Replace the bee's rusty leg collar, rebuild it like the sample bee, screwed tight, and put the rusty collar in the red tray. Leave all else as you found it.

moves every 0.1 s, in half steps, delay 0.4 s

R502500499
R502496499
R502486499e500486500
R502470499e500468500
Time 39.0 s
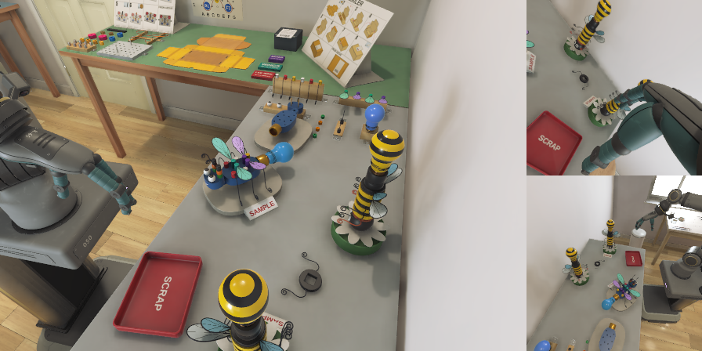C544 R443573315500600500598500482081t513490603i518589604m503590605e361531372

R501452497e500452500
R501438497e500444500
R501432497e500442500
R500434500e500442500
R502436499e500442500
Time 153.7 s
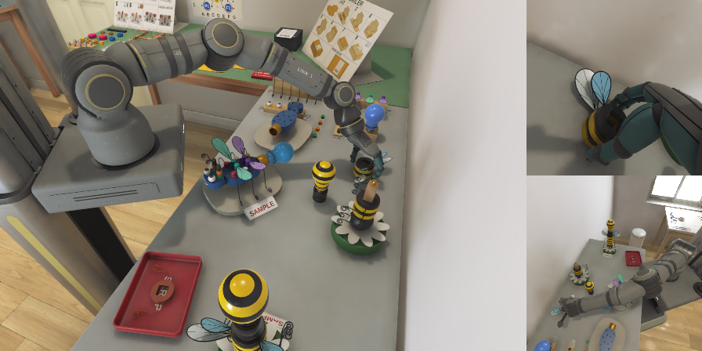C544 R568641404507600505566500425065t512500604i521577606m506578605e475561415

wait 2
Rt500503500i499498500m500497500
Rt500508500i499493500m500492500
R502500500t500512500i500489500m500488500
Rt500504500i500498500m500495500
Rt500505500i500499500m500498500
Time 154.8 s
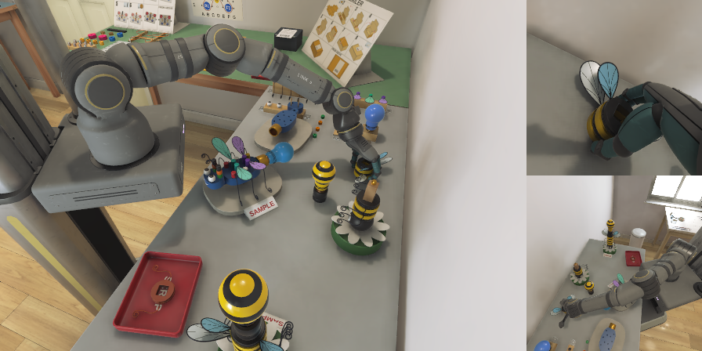C544 R568644404507600505566500425049t513508605i520570606m506569605e475564415

Ri499492499
hold
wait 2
R500492498
R500484498
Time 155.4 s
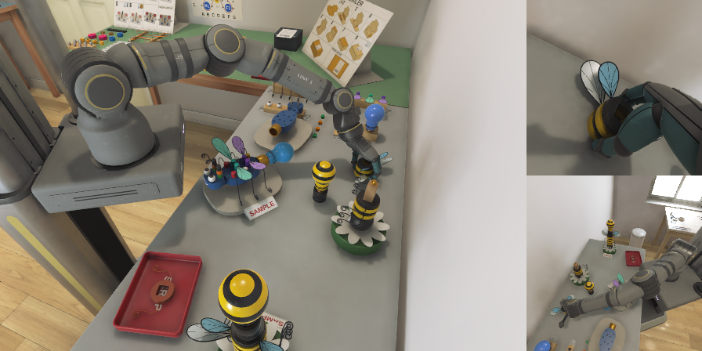C544 R568644404507600505566500425045t513511605i520569606m506568605e475564415

R500470498
R500458500
R500458500
R500466498
R500478498
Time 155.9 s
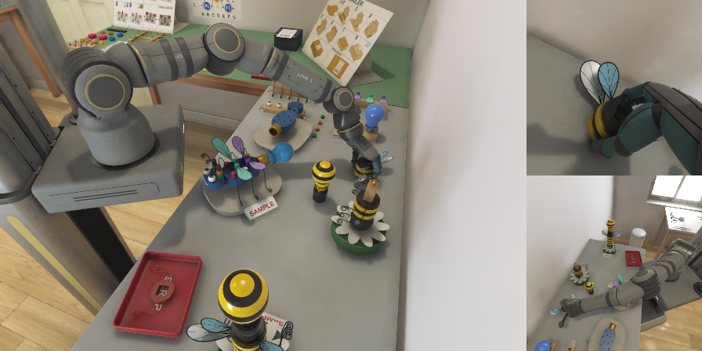C544 R568643404507600506566500425045t512511605i520568605m506568605e475563415

hold
hold
hold
hold
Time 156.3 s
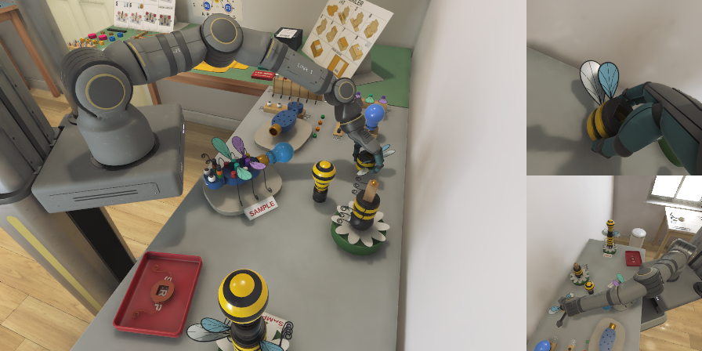C544 R568638405507600506566500425045t512511605i520568605m506568605e474559416

R500492498500498500500
R500482498
R498464496500496500500
R498446490500494500500
R493428478500490500500
R488416465500488500500
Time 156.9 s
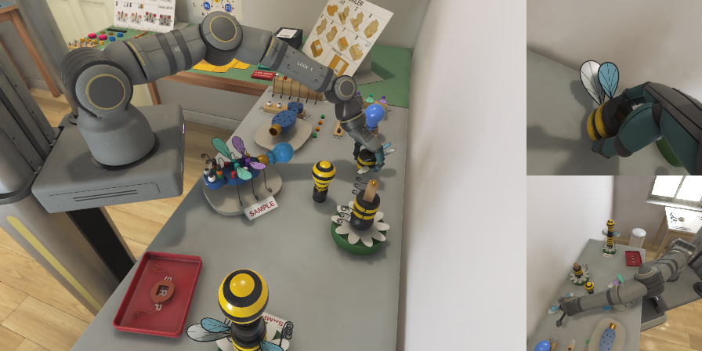C544 R568636405507600506566500425045t512511605i520568605m506568605e474558416

R483414445500486500500
R478416425500486500500t502513498i499494499
R473424409500486500500
R471430401500486500500
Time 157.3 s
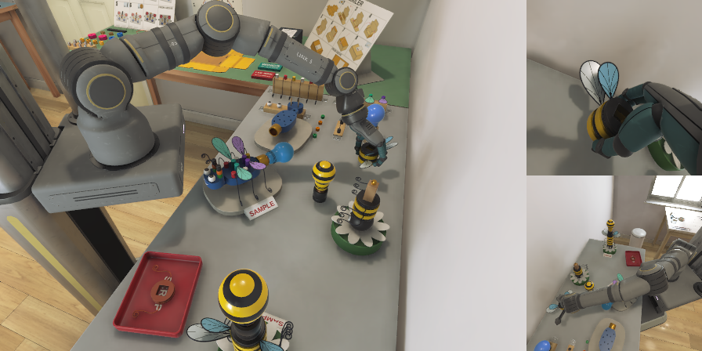C544 R568629403506600506568500427045t512511605i520568605m506568605e473551416

R469434399500486500500
R469434395500486500500
R469436395500486502500
R469434395500486500500
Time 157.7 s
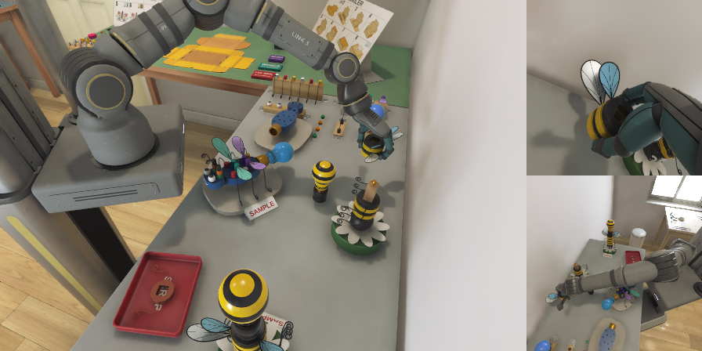C544 R566617395506600506573500432045t513511605i520568605m506568605e470537412

R469436397500486500500
R471438401500486500500
R473446409500488500500t500513499
R478460421500488500500
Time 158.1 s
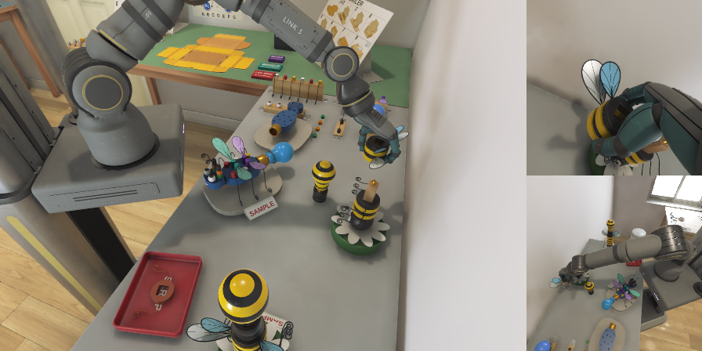C544 R560605377506600507579500439045t513511604i520569605m506568605e467523402

R483486439500488500500
R488510457500490500500
R493522474500492500500
R495524486
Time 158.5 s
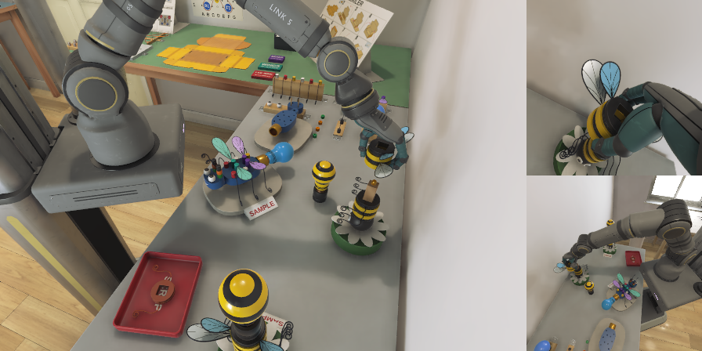C544 R555596361505600507583500445045t513511604i520569605m506568605e463514390

R498518494
R500510498
hold
hold
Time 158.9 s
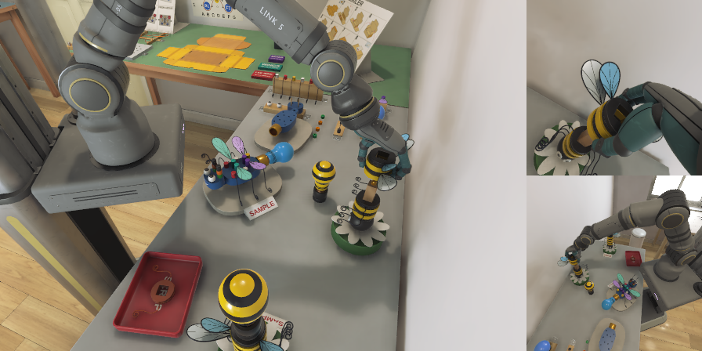C544 R553595353505600508586500450045t513511605i520569605m506568605e461512382

hold
hold
Rt499513498i500494500
R500500500
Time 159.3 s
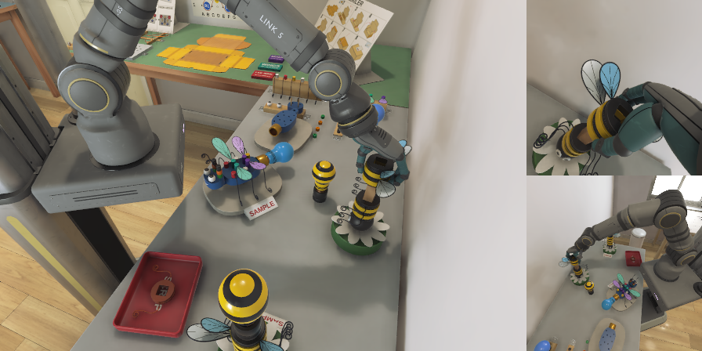C544 R553598352505600507587500451045t513511605i520569605m506568605e462512381

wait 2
R500508502
R500516502
R500524500500502500500
R500530500t502512499
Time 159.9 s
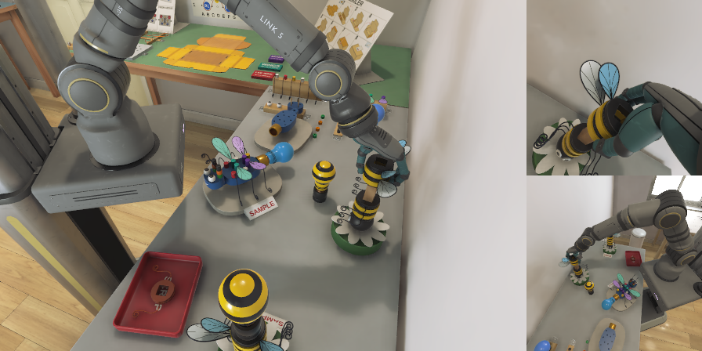C544 R553598352505600507587500451044t512511605i520569605m506568605e462512381

R500532498
R500534500
R500534500
R500534500
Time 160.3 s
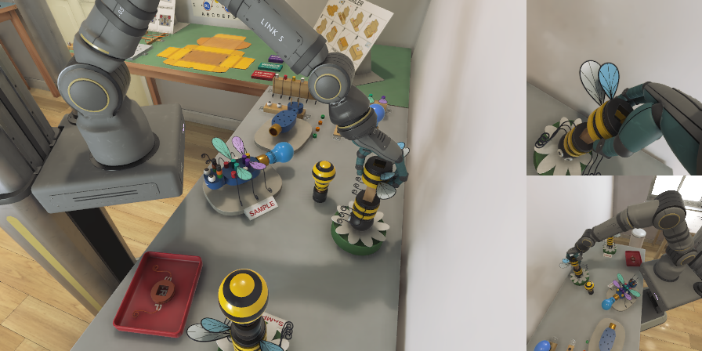C544 R553600352505600507587499450044t511511604i520569605m506568605e463513381

R500532500
R500532500
R500530500
R500524500
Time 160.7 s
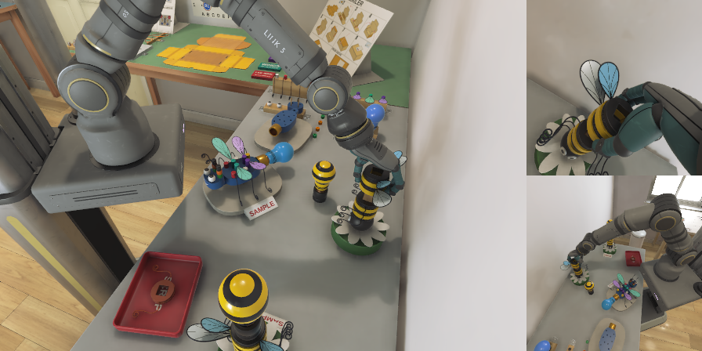C544 R553605352505600507586499450045t512511605i520569605m506568605e465515381

R500516500
hold
hold
hold
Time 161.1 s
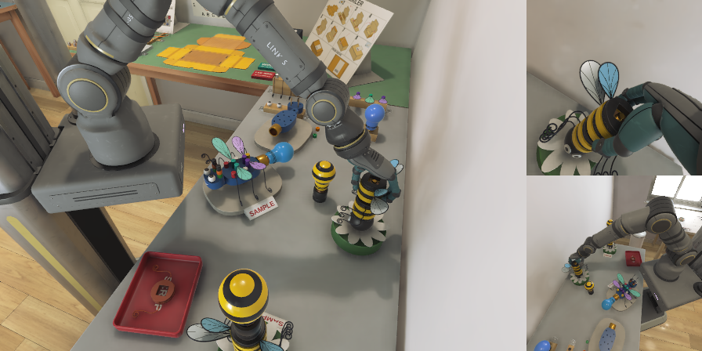C544 R553610352505600507586500450045t512511605i520569605m506568605e467517381

Rt501506500i499497500m500497500
Rt500499500i500499500m500499500
Ri500501500m500501500
Rt500499500i500502500m500502500
Rt500498500i500502500m500502500
Rt500497500i500503500m500503500
Rt500492500i500508500m500508500
Rt500488500i500511500m500511500
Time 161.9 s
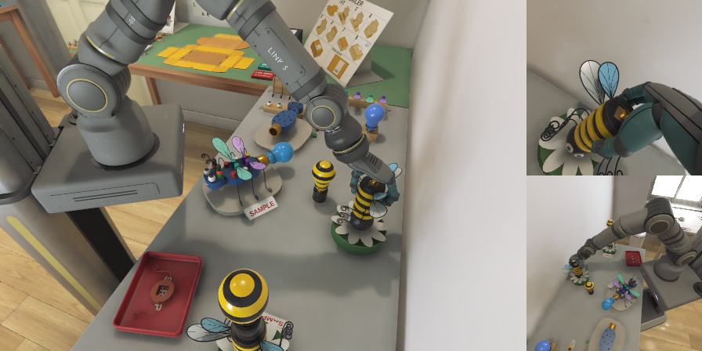C544 R553612352505600507586499450047t512510605i520569605m506568605e468518380

Rm500509500
hold
hold
hold
hold
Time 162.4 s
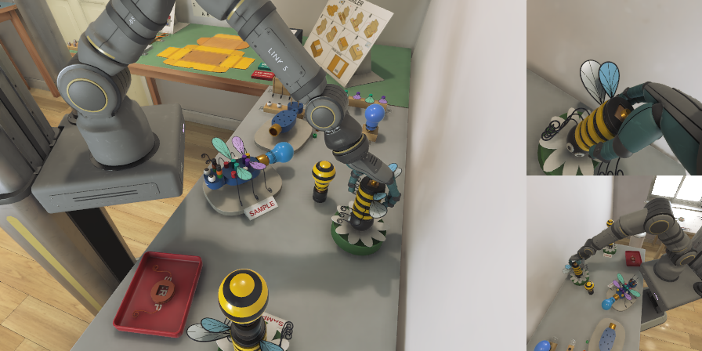C544 R553612352505600507586499450064t512501605i520578606m506577605e468518381

hold
R500492500
R500478500
R500460500
R500442500
R500436500500494502500
R500442498502488504500
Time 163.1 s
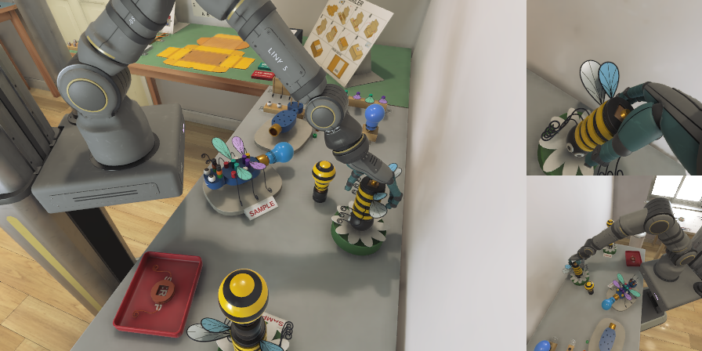C544 R553612352505600507586499450074t512496605i520582605m506582605e468518381

R500450500502476506500
R500452500502466508500
R500450502502458510500t500501500
R498450506502454510500
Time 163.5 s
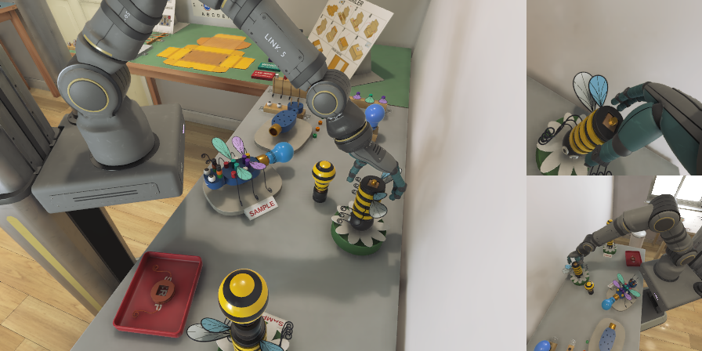C544 R553605353505600507587499450074t512496605i520582605m506582605e465515381

R496454508501454512500
R495458512501454512500
R495464514501452512500
R493470518501452512500
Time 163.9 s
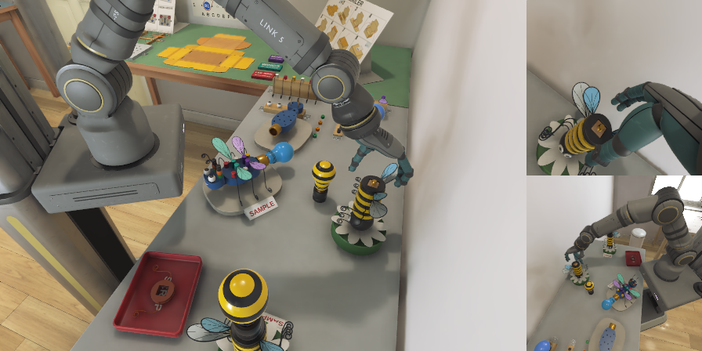C544 R552597353499600509593504464073t512496605i520582605m506582605e461512375

R491474520499452512500
R487478525499454510500
R485484527497454510500
R483490529497452510500
